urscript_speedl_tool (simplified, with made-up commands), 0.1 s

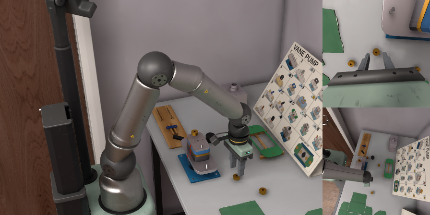R 210 1085 1287, 0 100 0, -41 0 91, 38. Base. Camera 1993, -3 54 84, 100 5 0

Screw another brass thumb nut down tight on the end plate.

speedl(in_tool([0.000, 0.000, 0.069, 0.00, 0.00, 0.00]), a=5)
rq_move(166)
set_base([0.000, 0.000, 0.00])
